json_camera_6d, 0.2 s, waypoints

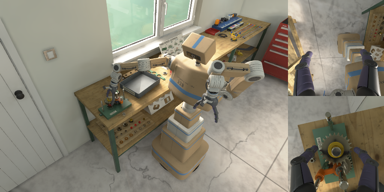R -288 30 1527, -30 81 51, -47 -59 66, 98, tips 0 -57 146, 0 57 147. L 361 104 1069, 0 75 66, -68 -49 55, 126, tips 0 75 146, 0 -74 147. Base. Camera 1151, 0 -75 -66
{"right": {"position": [-0.288, 0.030, 1.527], "rotation": [-0.829, 0.036, -0.558, -0.469, -0.589, 0.658], "gripper": 0.098, "thumb": [0.000, -0.057, 0.146], "index": [0.000, 0.057, 0.147]}, "left": {"position": [0.361, 0.104, 1.069], "rotation": [-0.734, 0.449, -0.510, -0.679, -0.489, 0.547], "gripper": 0.126, "thumb": [0.000, 0.075, 0.146], "index": [0.000, -0.074, 0.147]}, "base": [0.000, 0.000, 0.000]}

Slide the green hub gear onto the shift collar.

{"right": {"position": [-0.289, 0.020, 1.519], "rotation": [-0.831, 0.040, -0.556, -0.469, -0.587, 0.659], "gripper": 0.090, "thumb": [0.000, -0.053, 0.146], "index": [0.000, 0.053, 0.147]}, "left": {"position": [0.361, 0.103, 1.070], "rotation": [-0.734, 0.450, -0.509, -0.679, -0.489, 0.547], "gripper": 0.126, "thumb": [0.000, 0.075, 0.146], "index": [0.000, -0.074, 0.147]}, "base": [0.000, 0.000, 0.000]}
